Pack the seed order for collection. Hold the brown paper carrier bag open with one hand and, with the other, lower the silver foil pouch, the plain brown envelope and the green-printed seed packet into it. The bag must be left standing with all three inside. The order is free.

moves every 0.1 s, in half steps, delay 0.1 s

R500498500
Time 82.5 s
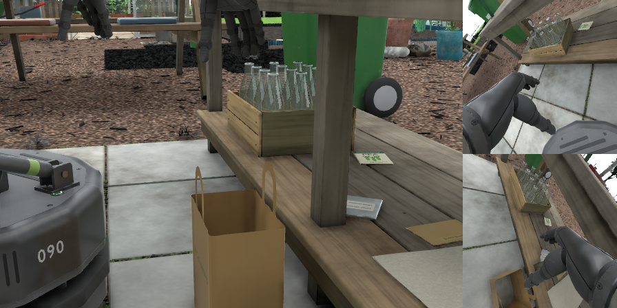C515 R497515477500600500553500585096t515488623i521606624m504606625r487607622l472604602e452448388 L428509514500600500447500415096t515512623i521394624m504394625r487393622l472396602e338476505

R498506500 L498506500
R498520498498500500500e506512499 L498520498498500500500e500522500
R496540498e510526499 L498540498e502544500
R498556496498500502500e510536501 L498556498498500502500e502560500
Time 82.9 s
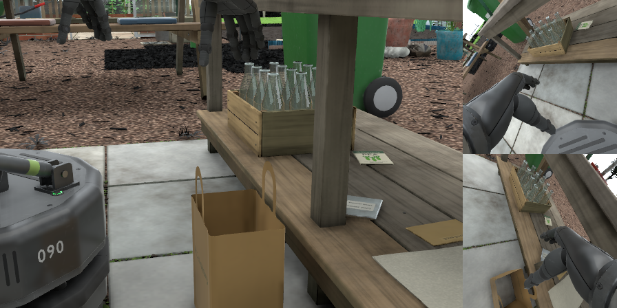C515 R497518477500600499553501585096t515488623i521606624m504606625r487607622l472604602e452449389 L428512514500600499447499415096t515512623i521394624m504394625r487393622l472396602e338477505

R500556500e506538503 L500556500e502558498
R500550500498500500500e506536503 L498552500e502556498
R500544500e506534501 L498544500e502556500
R500540502e506534501 L500540502e504556500
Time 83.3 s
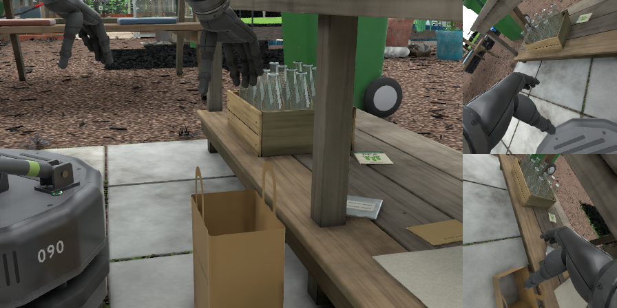C515 R497530476499600498553502585096t515488623i521606624m504606625r487607622l472604602e453456389 L428523514499600499447498415096t515512623i521394624m504394625r487393622l472396602e338489504

R500538502502500500500e504532502 L500538502e504558500
R500528504e504528500 L502530504e506558499
R500514504504500498500e504520498 L502516504502500498500e508552499
R501500506 L502500504
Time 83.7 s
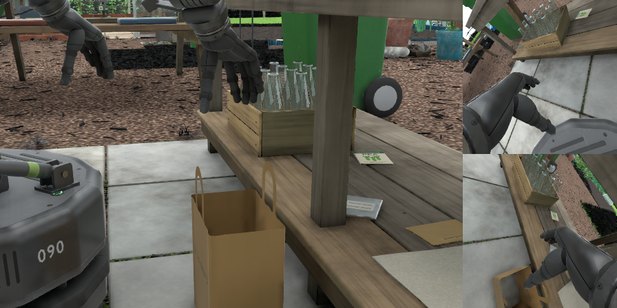C515 R497537477499600499553502585096t515488623i521606624m504606625r487607622l472604602e454463389 L428531514499600499447499415096t515512623i521394624m504394625r487393622l472396602e339500504

hold
hold
hold
hold
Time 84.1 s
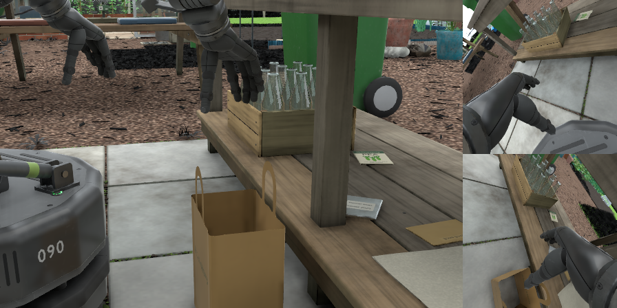C515 R497537477500600500553500585096t515488623i521606624m504606625r487607622l472604602e455464389 L429530514500600500447500415096t515512623i521394624m504394625r487393622l472396602e340504504

R500506496500494500500t500502501i500498501m500498500r500498500l500499501 L492506515502518496500t500498501i500502501m500502500r500502500l500501501
R499512494500488500500t500507501i500493501m500492500r500492500l500495503 L485512532501536492500t500493501i500507501m500508500r500508500l500505503
R499520492500482500500t500511501i500489501m500488500r500488500l500492504 L479520551501554488500t500489501i500511501m500512500r500512500l500508504
R497526490500476500500t500512500i500487500m500488500r500488500l501492504 L476522559500564486500t500488500i500513500m500512500r500512500l501508504e413476642
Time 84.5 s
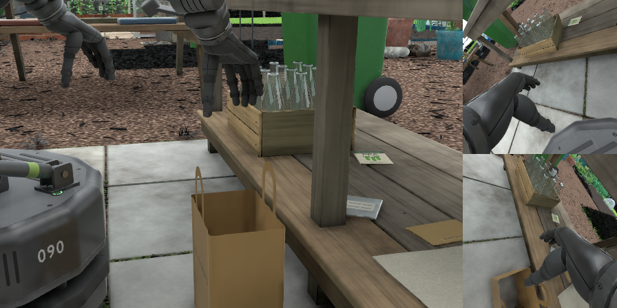C515 R497539477500600500548500587093t515493624i521600626m504601625r488601622l472601604e457462388 L427532518503600500434502425093t515507624i521400626m504399625r488399622l472399604e335504510

R499532488500472500500t500512500i500489500m500488500r500488500l501492504 L473524565500572484500t500488500i500511500m500512500r500512500l501508504e412456665
R498534486500468500500t500512500i500489500m500488500r500488500l500492503 L471524568500574484500t500488500i500511500m500512500r500512500l500508503e418434670
R498536486500466500500t500514500i500488500m500488500r500488500l500491502 L471526568500574484500t500486500i500512500m500512500r500512500l500509502e434416664
R498536486500466500500t500506500i500494500r500493500l500491501 L471524568498574484500t500498500i500502500m500504500r500506500l500508501
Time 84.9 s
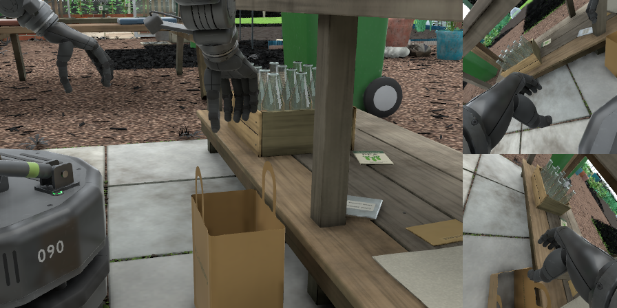C515 R497545474500600500530500595062t515508624i521585626m504585625r488585622l472590609e470456388 L423537531513599497407511465062t515492624i521415626m504415625r488415622l472410609e319496540

R498534486500470500500t500505500i500499500m500499500r500495500l500492500 L475522563498566486500t500495500i500502500m500501500r500505500l500508500
R499528488500474500500t500499500i500498500m500498500r500498500l500499500 L478518555498558486500t499500500i500502500m500502500r500502500l500501500
R499522490500478500500t500503500i500496500m500496500r500497500l500496500 L481516544499550488500t500496500i500505500m500505500r500504500l500504500
R499516492500484500500t500501500i500499500m500499500l500497500 L484512540499540490500t500496500i500505500m500505500
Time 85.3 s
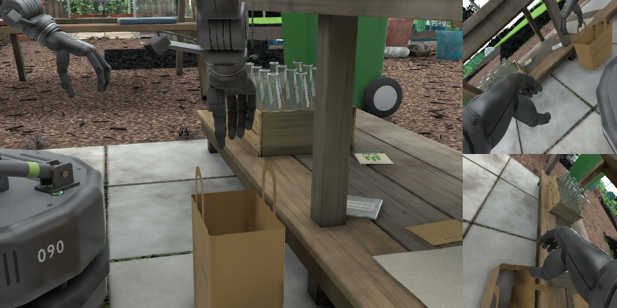C515 R497552472500600500510500600051t515514624i521580626m504580625r488579622l472583609e488448394 L418541542519598490402520508052t515487624i521420626m504419625r488421622l472417609e314478568

R497512494500488500500t500508499i500496499m500498499 L487510532499532492500t500496500i500502500m500501500
R498510496500490500500t500502500i500498500m500498500 L491508523499528494500t500501500i500501500m500501500l500500499
R498510496500490500500t500503500i500497500m500498500 L491508523499526494500t500499500i500502500m500501500l500501500
R499510494500490500500t500498500i500501500 L491510523499526494500t500493499i500505499m500503499
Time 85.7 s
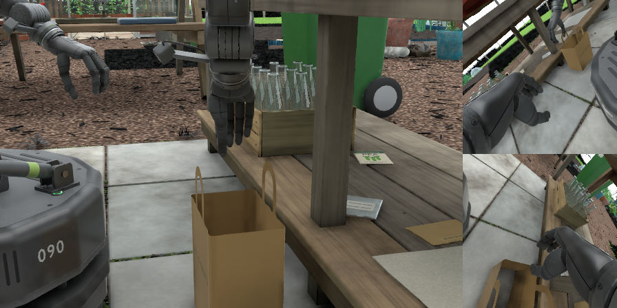C515 R497555471500600500502500600043t515519624i521576625m504577625r488577622l472579609e495446398 L417543548522597485407525527046t515484624i521423626m504422625r488423622l473421609e321463585

R499512494500488500500t500499500i500501500 L488512534501530494500t500499500i500501500m500501500
R499514494500484500500i500501500 L484514540501538494500i500499500e633414552
R499516494500482500500 L483514546501544492500t500503500e604444529
R497516492500482500500 L481514542501548492500t500501500e563480509
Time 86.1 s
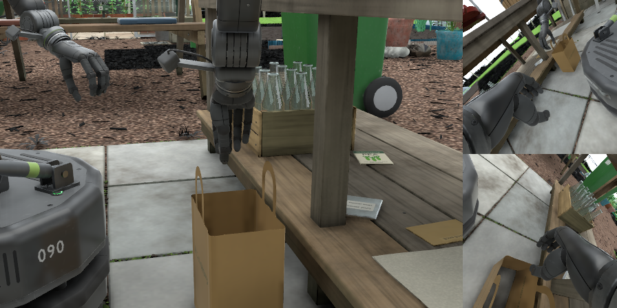C515 R497558470500600500491500600044t515517624i521577625m504577625r488577622l472579609e501445403 L415546555523595481418530550043t515482624i521425625m504424625r488423622l472421609e343445598

R497516492500484500500 L480514538499546492500e538502500
R499514492500484500500 L484512534499540494500e532508498
R499512492500486500500 L487512526500532496500e528512497
R499506494 L493506513502518498500
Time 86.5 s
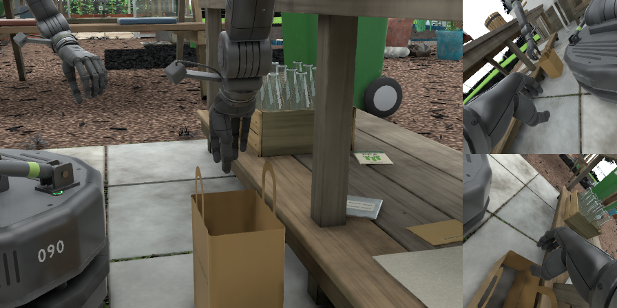C515 R497562468500600500480500598044t515517624i521577625m504577625r488577622l472579609e508445410 L411549563521594474438534571044t515483624i521424625m504424625r488423622l472422609e353443599

hold
hold
hold
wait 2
R496496500
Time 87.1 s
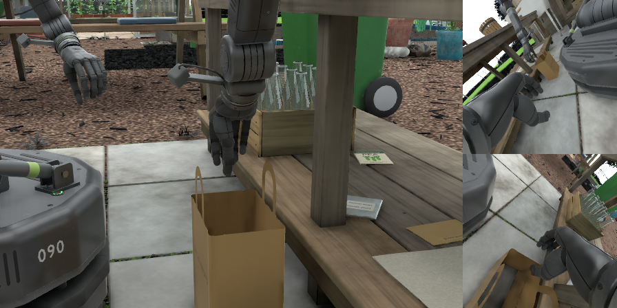C515 R497563468500600500478500598044t515517624i521577625m504577625r488577622l472579609e509445412 L411549564521594473442534574044t515483624i521424625m504424625r488423622l472422609e355444598

R496494500
hold
hold
hold
R503492472
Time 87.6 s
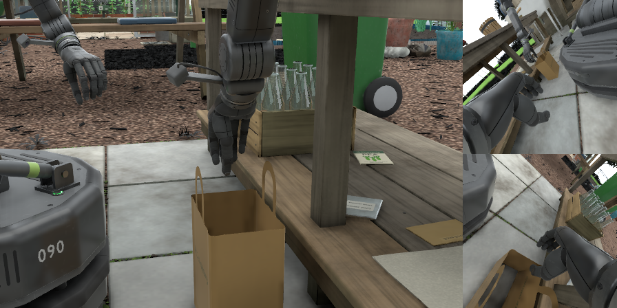C515 R497562468500600500478500598044t515517624i521577625m504577625r488577622l472579609e509445411 L411549564521594473442534574044t515483624i521424625m504424625r488423622l472422609e355444598

R507484439
R510482408 L498496500
R515482396
R518494389
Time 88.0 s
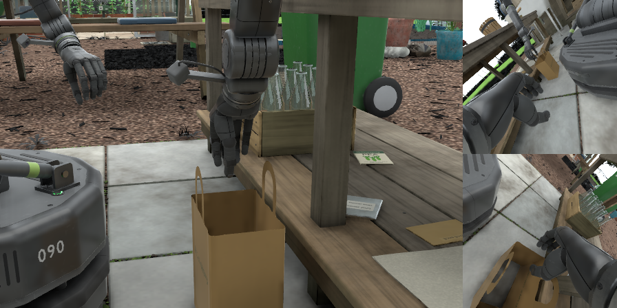C515 R498560458500600500478500598044t515517624i521577625m504577625r488577622l472579609e509439410 L411549564521594473442534574044t515483624i521424625m504424625r488423622l472422609e355444598

R522504391
R522514405
R521518419
R517518436
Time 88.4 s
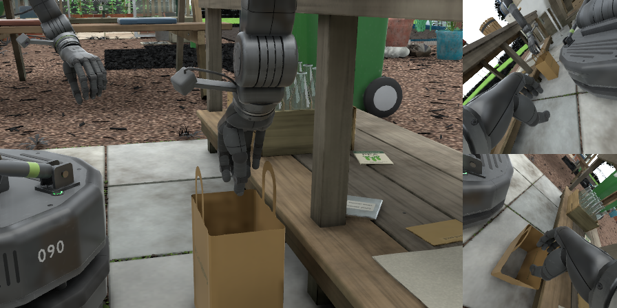C515 R502561437500600500478500598044t515517624i521577625m504577625r488577622l472579609e509436410 L411549564521594473442534574044t515483624i521424625m504424625r488423622l472422609e355444598

R513514450
R507508471
hold
hold
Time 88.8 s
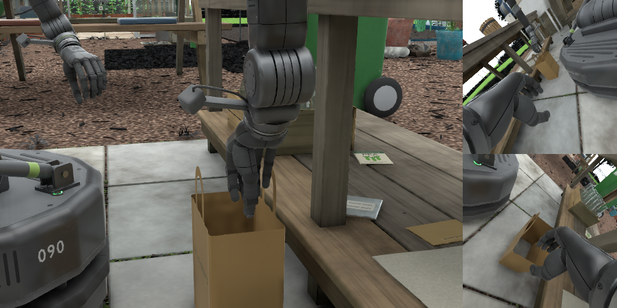C515 R505564426500600500478500598044t515517624i521577625m504577625r488577622l472579609e506440407 L411549564521594473442534574044t515483624i521424625m504424625r488423622l472422609e355444598

hold
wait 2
R502496500
hold
hold
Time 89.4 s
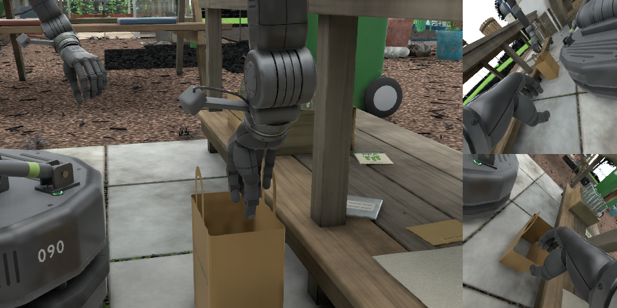C515 R505564426500600500478500598044t515517624i521577625m504577625r488577622l472579609e506440407 L411549564521594473442534574044t515483624i521424625m504424625r488423622l472422609e355444598

hold
R500522500t500502500i500498500m500497500r500497500l500497500e492528499
R502548498t500505500i500495500m500495500r500495500l500495500
R502564498r500495500l500495500
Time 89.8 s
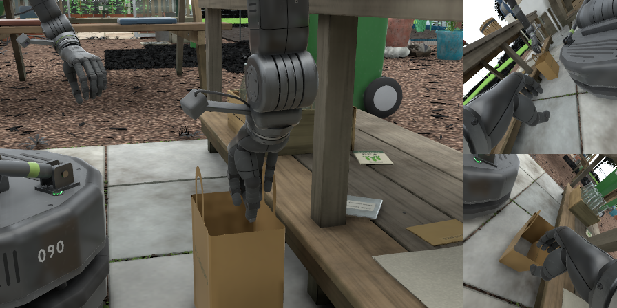C515 R505567426500600500478500598042t515518624i521576625m504575625r488576622l472577609e506441407 L411549564521594473442534574044t515483624i521424625m504424625r488423622l472422609e355444598

R504560496t500504500i500495500m500495500r500495500l500495500
R502550496t500503500i500496500m500495500r500495500l500495500
R502538498t500503500i500496500m500495500r500495500l500495500
R500520498t500503500i500495500m500495500r500495500l500495500
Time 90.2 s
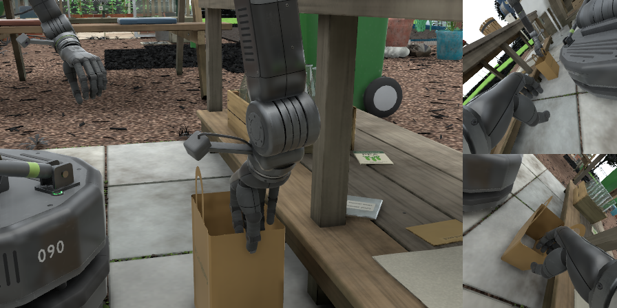C515 R506579425500600500478500598031t515523624i521569625m504568625r488569622l472571609e500455407 L411549564521594473442534574044t515483624i521424625m504424625r488423622l472422609e355444599

Rt500504500i500496500m500495500r500495500l500495500
Rt500504500i500495500m500495500r500495500l500495500
Rt500504500i500495500m500495500r500495500l500494500
R500498500t500504500i500495500m500495500r500495500l500494500
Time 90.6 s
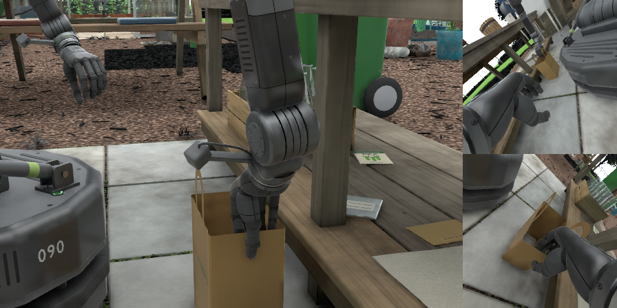C515 R506581425500600500478500598021t515527624i521564625m504562625r488563622l472564609e499458407 L411549564521594473442534574044t515483624i521424625m504424625r488423622l472422609e355444599

Rt500504500i500495500m500495500r500495500l501494500
Rt500504500i500495500m500495500r500495500l501494500
Rt499504500i500495500m500495500r500494500l500494500
Rt499504500i500495500m500495500r500494500l500495500
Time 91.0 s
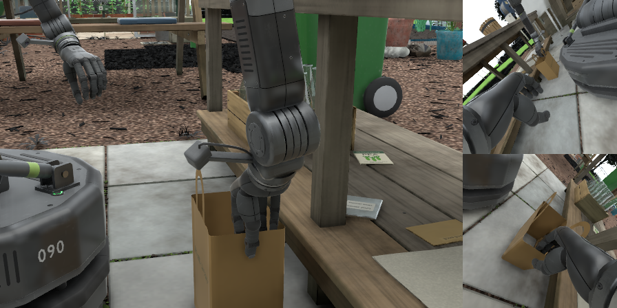C515 R506581425500600500478500598011t516531624i521558625m504557625r488557622l473558609e499458407 L411549564521594473442534574044t515483624i521424625m504424625r488423622l472422609e355444599

Rt500505500i500495500m500495500r500494500l500494500
Rt500505500i500495500m500495500r500494500l500495500
Rt500505500i500494499m500495500r500495500
Rt500505500i500494499m500496500
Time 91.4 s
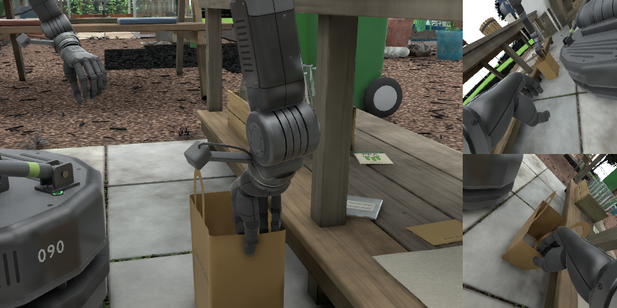C515 R506581425500600500478500598000t515537624i521552626m504550626r487549622l472550610e499458407 L411549564521594473442534574044t515483624i521424625m504424625r488423622l472422609e355444599

R500494500t500506500
R498476498t500507498i500497499m500497498
R496456498t501517494i499493497m500494497
R494430501t503526490i498489495m501492496
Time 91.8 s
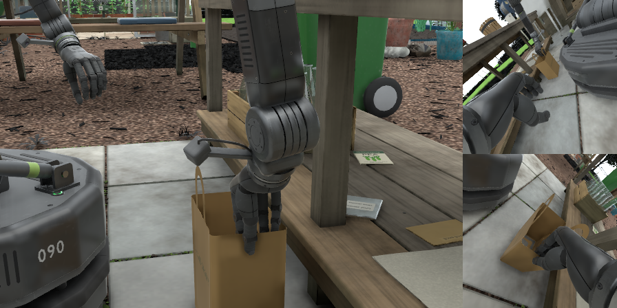C515 R506578425500600500478500598000t514535626i521549625m504549626r488547622l472549609e499457407 L411549564521594473442534574044t515483624i521424625m504424625r488423622l472422609e355444599

R491412505t504529489i498488495m501492496
R484406520502500496500
R476412537503500494500t505526490m501491495
R466428558503500490500
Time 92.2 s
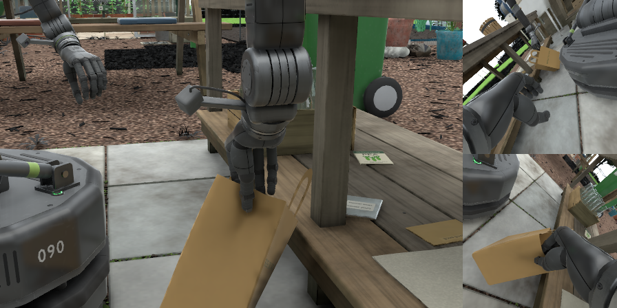C515 R504562428502600500478500598000t511538625i517550625m503551627r488547622l472549609e507440407 L411549564521594473442534574044t515483624i521424625m504424625r488423622l472422609e355444599

R462442571505500487500
R458448577504500485500t502527489
R459450579504500483500
R459452579504500481500
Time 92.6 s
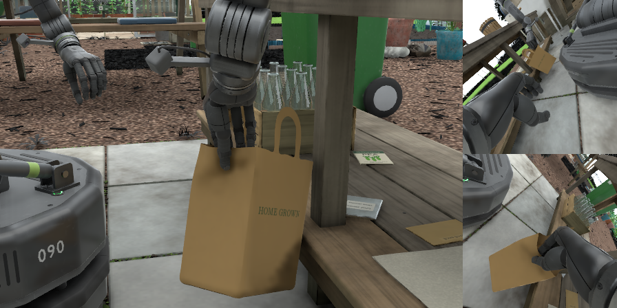C515 R497551442511599502478500598000t518536626i517550625m505544624r488547622l472549609e516428417 L411549564521594473442534574044t515483624i521424625m504424625r488423622l472422609e355444599

R459452581506500477500
R462458577507500471500
R464464574508502465500
R469470568510502463500
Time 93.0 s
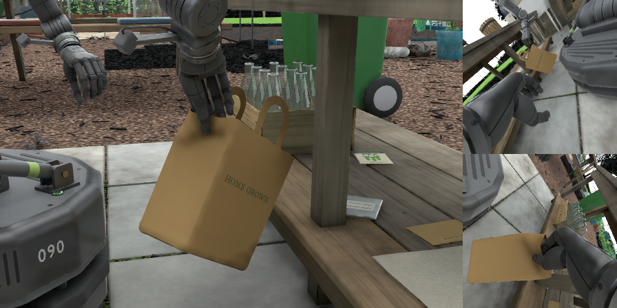C515 R490542458527596506478500598000t520541624i516554626m505543623r488547622l472549609e518425421 L411549564521594473442534574044t515483624i521424625m504424625r488423622l472422609e355444599

R473472563510502461500t497521491
R473476561508502461500
R472476559508502461500e433580437
R478478557508502461500
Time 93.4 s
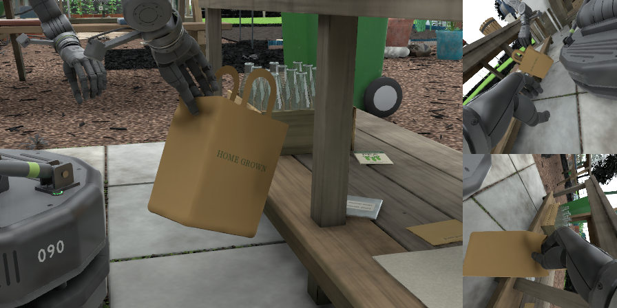C515 R485537471551585510481500598000t522544623i516556627m505542623r488547622l472549609e509436409 L411549564521594473442534574044t515483624i521424625m504424625r488423622l472422609e355444599

R483482550508502461500
R491488541508500461500
R498492534508500461500
R501494528508500465500
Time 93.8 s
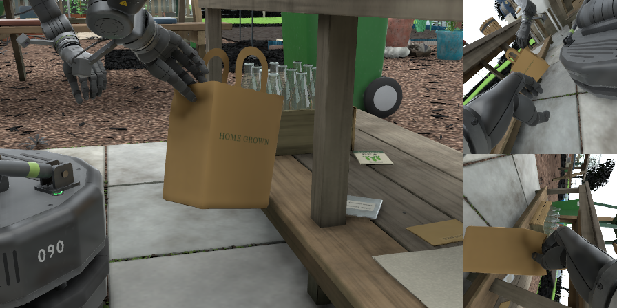C515 R483533481572568513482500598000t522544624i516556627m505543624r488547622l472549609e495452400 L411549564521594473442534574044t515483624i521424625m504424625r488423622l472422609e355444599

R502496522507500471500
R502496516506500477500
R501498512502502484500
hold
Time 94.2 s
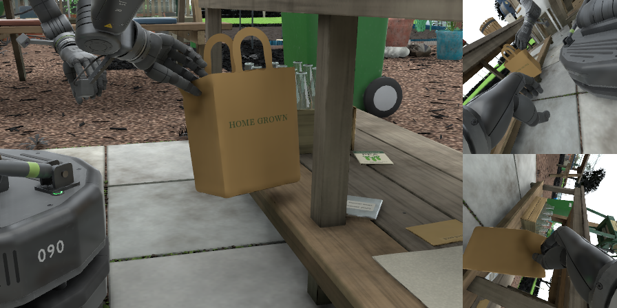C515 R484532485583554515482500598000t520543624i516556627m505544624r488547622l472549609e485462399 L411549564521594473442534574044t515483624i521424625m504424625r488423622l472422609e355444599

R500498502502500496500
hold
hold
hold
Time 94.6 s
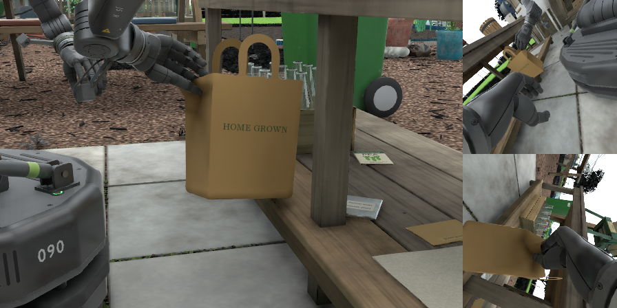C515 R485532486585550515483500599000t520543624i516556627m505544624r488547622l472549609e483464399 L411549564521594473442534574044t515483624i521424625m504424625r488423622l472422609e355444599

hold
hold
R500500498
hold
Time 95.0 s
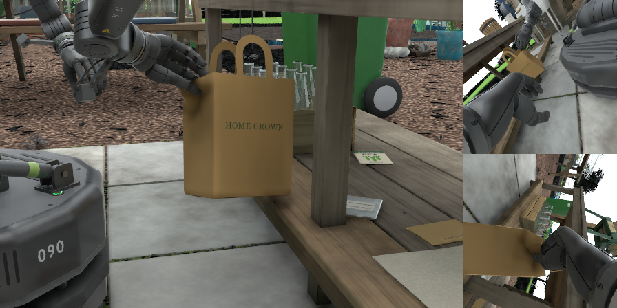C515 R485532486585550515483500599000t520543624i516556627m505544624r488547622l472549609e483464399 L411549564521594473442534574044t515483624i521424625m504424625r488423622l472422609e355444599

hold
hold
hold
hold
